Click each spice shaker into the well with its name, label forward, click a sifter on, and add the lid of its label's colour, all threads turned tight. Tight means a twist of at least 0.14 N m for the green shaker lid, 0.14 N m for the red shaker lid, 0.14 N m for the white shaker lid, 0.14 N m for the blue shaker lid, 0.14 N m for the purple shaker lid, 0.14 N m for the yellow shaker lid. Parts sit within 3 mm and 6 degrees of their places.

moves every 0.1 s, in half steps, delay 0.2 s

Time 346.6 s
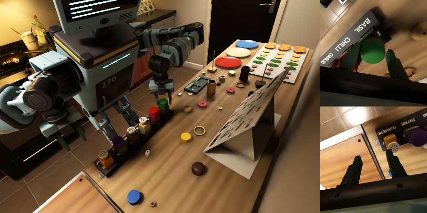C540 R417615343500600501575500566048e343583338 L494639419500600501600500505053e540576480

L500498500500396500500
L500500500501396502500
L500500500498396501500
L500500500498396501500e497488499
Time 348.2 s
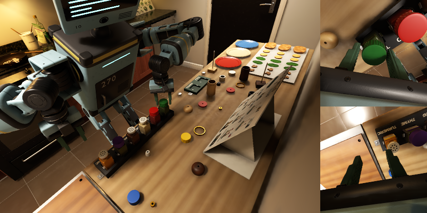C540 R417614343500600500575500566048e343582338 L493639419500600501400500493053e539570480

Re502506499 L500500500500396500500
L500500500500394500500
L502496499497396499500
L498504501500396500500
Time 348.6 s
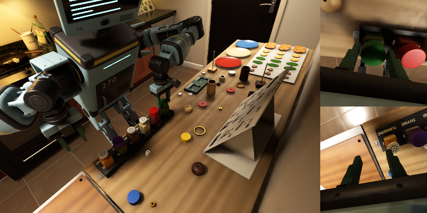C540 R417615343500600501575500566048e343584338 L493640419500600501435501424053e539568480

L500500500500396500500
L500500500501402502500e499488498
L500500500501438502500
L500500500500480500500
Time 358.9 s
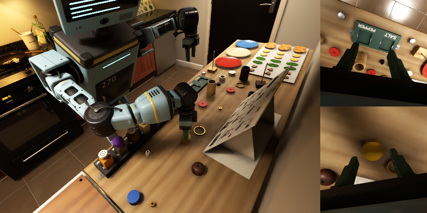C540 R516652377500600500517500599063e442599355 L537614490500600500556500583058e526580563

R500524500
R500508500
hold
R500500500500500500472
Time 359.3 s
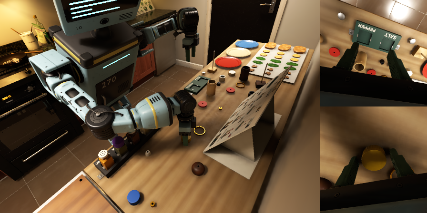C540 R516660377500600500517500599063e441603356 L537614490500600500556500583058e526580563

hold
hold
hold
hold
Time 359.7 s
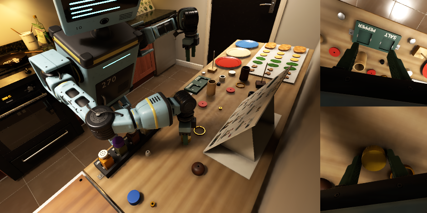C540 R516660377500600500517500599045e441603356 L537614490500600500556500583058e526580563

hold
R496482498
R491462494500502500500
R474448473500506500500
R453446454500510500500
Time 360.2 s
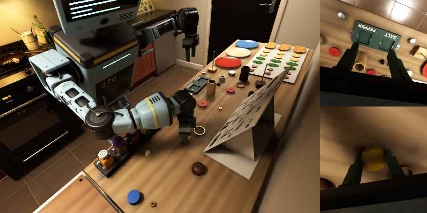C540 R515659377500600500517500599044e441602355 L537615490500600500556500583058e526580563

R436452438500514500500
R426458428501516502500
R421464429501516502500
R416468432501516502500
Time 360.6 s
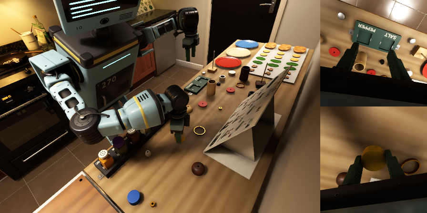C540 R506648368501600499524501597044e432597346 L537614490500600500556500583058e526580563

R409468439501516502500
R405466448500516500500
R399466458501518502500
R397468469501518502500
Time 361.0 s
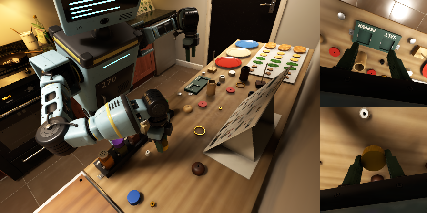C540 R487640353501600500536500593044e413594335 L537615490500600500556500583058e526580563

R394468480501518502500
R392468489501516502500
R390470497501516502500
R392472503503516501500
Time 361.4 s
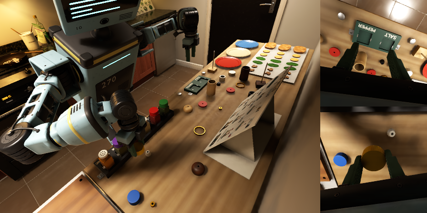C540 R465632346501600500548500588044e390592329 L537614490500600500556500583058e526580563

R399484508503516501500
R413500507501512502500
R440516506501508502500
R470524504
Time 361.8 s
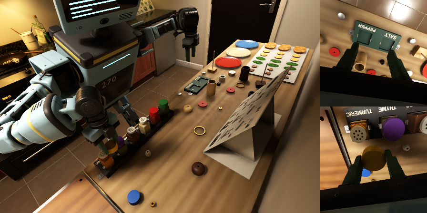C540 R441627346501600500558499581044e367589330 L537614490500600500556500583058e526580563

R491518501500502500500
hold
hold
R500500500
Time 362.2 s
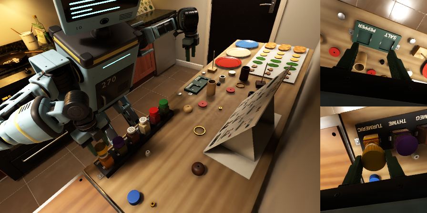C540 R433630347500600500561500579044e358589332 L537614490500600500556500583058e526580563

R499502498500500500508
R498512497501500502500
R496522498500500504500
R496526498
R499524498
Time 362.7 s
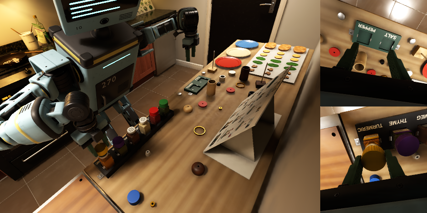C540 R432632347500600500562500579044e358589332 L537614490500600500556500583058e526580563

R500522500
R500520500500508500500
R500514500500544500500
R500504500500582500500
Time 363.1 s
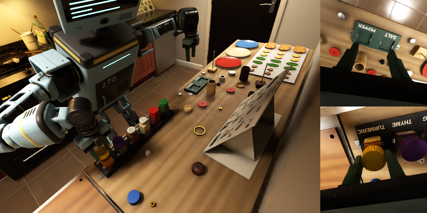C540 R432637346499600500562501579044e358591332 L537614490500600500556500583058e526580563

R499502498500600500500e500496500
R499502498499604503500
R499502498498604501500
R499502498498602501500
